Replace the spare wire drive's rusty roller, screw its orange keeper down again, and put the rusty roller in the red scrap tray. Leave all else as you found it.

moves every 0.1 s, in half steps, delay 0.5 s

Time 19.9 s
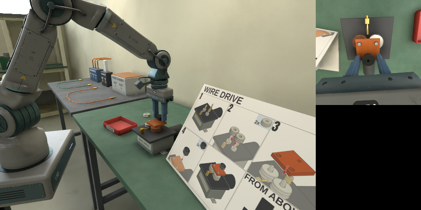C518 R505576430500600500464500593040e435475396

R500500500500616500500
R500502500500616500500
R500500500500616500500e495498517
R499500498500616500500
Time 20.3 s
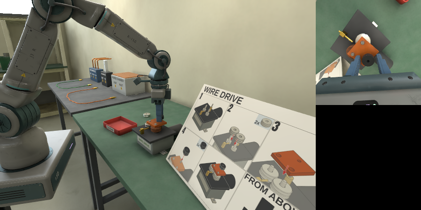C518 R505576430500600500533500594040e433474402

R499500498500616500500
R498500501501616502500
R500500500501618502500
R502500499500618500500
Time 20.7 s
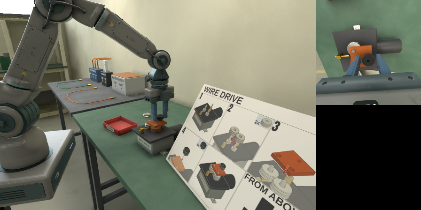C518 R505576430500600500595500532040e432473406

R500500500500616500500
R498500501500608500500
R500500500500572500500
hold
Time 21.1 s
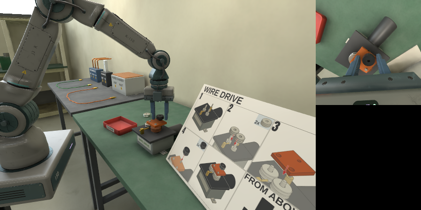C518 R505576430500600500593500463040e431473411

hold
hold
R500500500500500500478
hold
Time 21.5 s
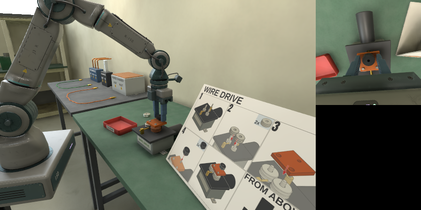C518 R505576429500600500540500409040e429473415

hold
hold
R498500501500476500500
R498500501500432500500
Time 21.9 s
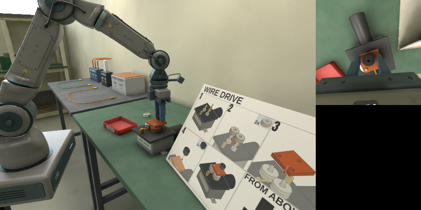C518 R505576429500600499535499406029e429473415

R498500501500396500500
R500500500500382500500e509500471
R500500500500380500500
R500500500500380500500
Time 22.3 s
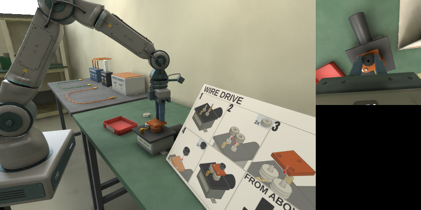C518 R505576429500600500545499411029e429473415

R500500500499380498500
R500500500499382498500
R500500500499382498500
R500500500499382498500
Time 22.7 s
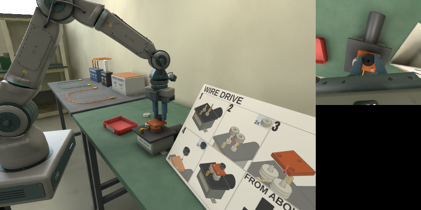C518 R505576429500600500592500461029e431473410

R500500500500380500500e508502469
R500500500502380499500
R500500500502380499500
R500500500502382499500
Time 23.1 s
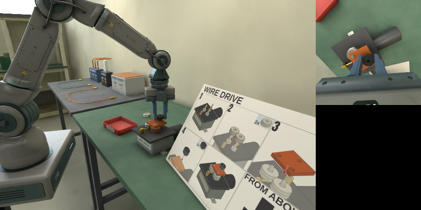C518 R505576429500600499587501550029e432473406

R500500500502382499500
R500500500502382499500
R501500502502382499500
R501500502502380499500
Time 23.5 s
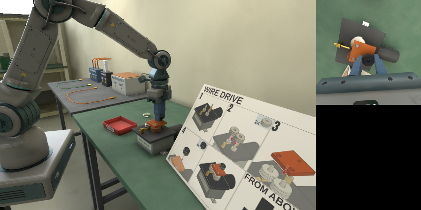C518 R505576429500600499522501598028e434474400

R501500502502380499500e512510464
R500500500500380500500
R500500500500382500500
R500500500500382500500
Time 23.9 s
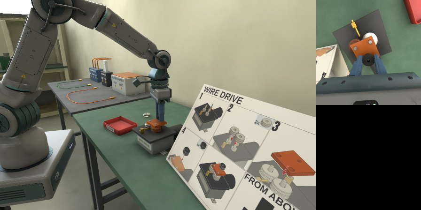C518 R505576429500600499444500583028e435475396

R500500500500382500500
R500500500500380500500e517518460
R500500500500380500500
R500500500500382500500
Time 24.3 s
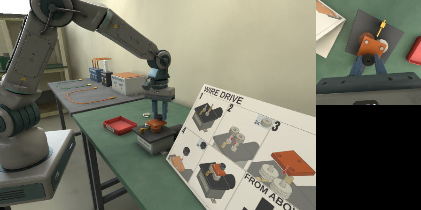C518 R505576429500600499403500524028e438477389

R500500500500382500500
R500500500501382502500
R500500500501380502500
R500500500500380500500
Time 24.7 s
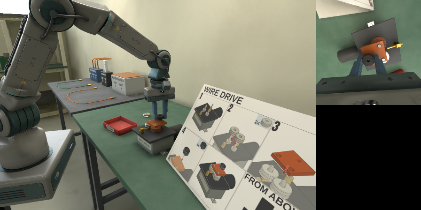C518 R505576430500600499423500437028e441480382

R500502500500382500500e523538458
R500502500500382500500
R500498500501406502500
R500496500500450500500
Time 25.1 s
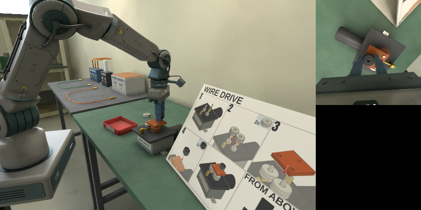C518 R505576430500600499494499400028e445485375

R500494500500486500500
hold
hold
hold
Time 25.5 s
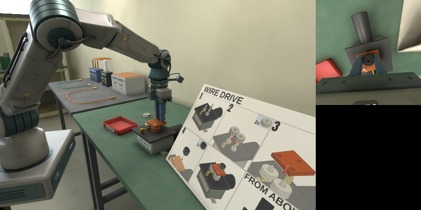C518 R505576430500600499561500421028e449492367

R498484501
R499466498
R497456486500508500500
R494458470500520500500
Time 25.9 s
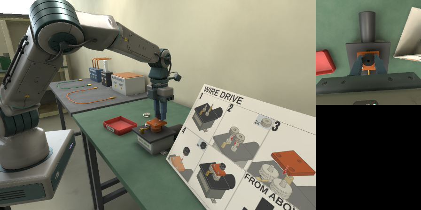C518 R505575430500600499562500422028e449492367

R491468452500542500500
R491480439500562500500
R490496436500572500500
R490508438500574500500
R490520442500576500500
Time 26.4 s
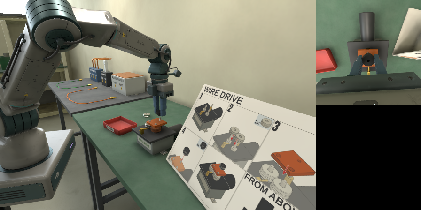C518 R505568427500600499558500418028e445489366

R490528444500576500500
R491534446500574500500e478486497
R490536448500574500500
R491540450500574500500
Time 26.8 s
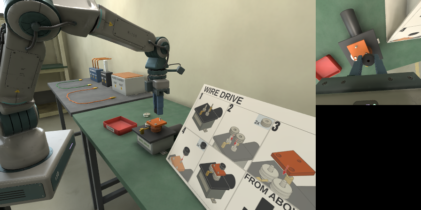C518 R503566415500600500515500401028e435482364

R489542453498576501500
R490544455498576501500
R491546457500576500500
R491548458500574500500
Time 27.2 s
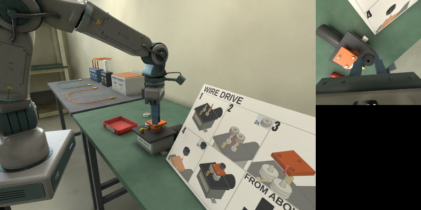C518 R501572405500600500470500405028e430479364

R490550459500574500500
R490552459499574498500
R490554461499572498500
R492556465500560500500
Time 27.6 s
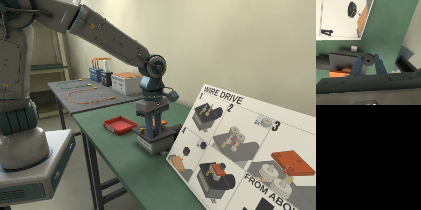C518 R499580396500600499426499433028e429477366

R492558471500544500500
R493550481500524500500
R497534492
R499516498e509510490
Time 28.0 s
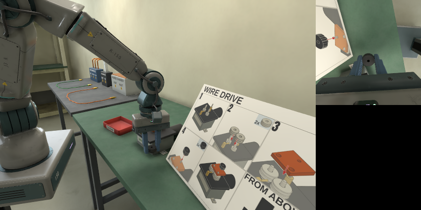C518 R496591388500600500402500479028e430478367

R500506500
hold
hold
R500502500500500500519
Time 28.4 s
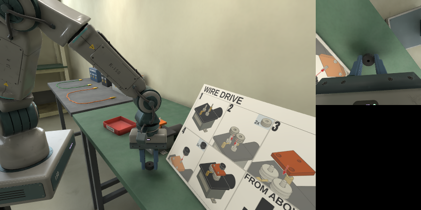C518 R495602383500600500400500506028e435481366

hold
hold
hold
hold
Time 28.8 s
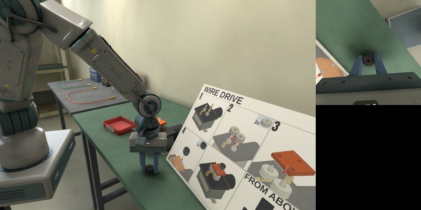C518 R495603383500600500400500505028e435481365

hold
R500482500
R500464500
R498454507
R499452520501504497530
R503440537502522495500
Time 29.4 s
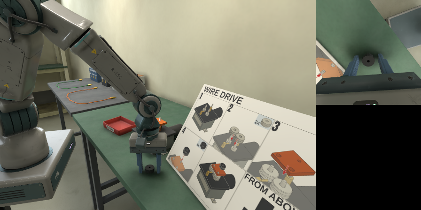C518 R495603383500600500400500505047e435482365

R504424554505540490500
R509416571508554487500
R511414583514562484500
R515420595519564487500
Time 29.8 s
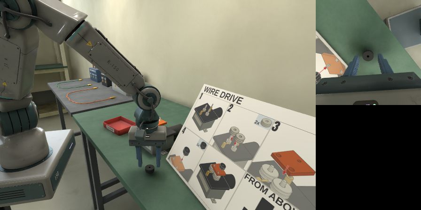C518 R495594385501600500400501508069e430478367

R514430599521564488500
R517452600523558492500
R518476598523550494500
R516504586520538497500
